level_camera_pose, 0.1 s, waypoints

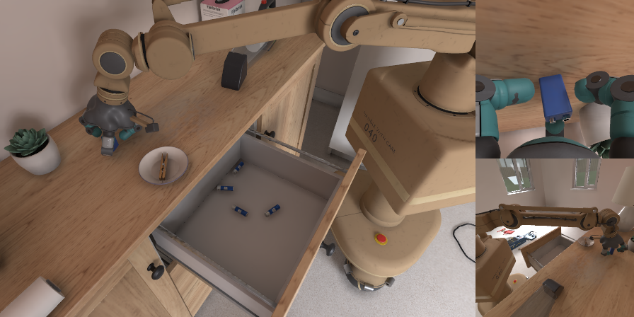R -309 473 482, -35 93 -10, -70 -33 -64, 46, tips 0 -33 110, 29 17 109, -29 17 110. Camera 726, -1 75 66, 100 1 0
R423618371465593490430467436046t500500500i500500500m500500500

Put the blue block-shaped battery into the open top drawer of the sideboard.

R423618371465593490430467436045t500502500i499499500m502499500
